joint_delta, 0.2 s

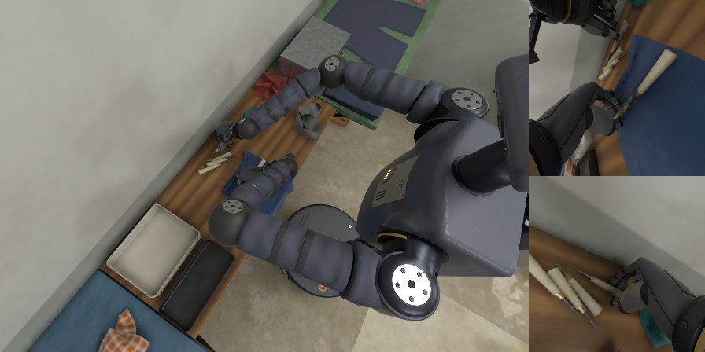R joints 80 8 -115 66 48 -55 98, 657 -22 15, 2 7 -100, 97 -22 0, 16, tips 16 33 123, 23 65 125, 6 64 124, -10 41 64, -21 40 58. L joints 85 13 -126 106 39 -88 98, 479 98 24, 3 45 -89, -100 5 0, 8, tips 15 -37 123, 24 -60 125, 6 -60 124, -10 -42 56, -22 -42 51. Torso joints 718. Base. Camera 311 347 876, 14 -35 -92, -85 -52 7

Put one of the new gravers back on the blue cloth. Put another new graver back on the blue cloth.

R500500500499500500500495t500504499i500497499m500498499r500500497l501501498 L500501500500500501500492t501495499i499505498m501502500r500499500l501501501 B500500500
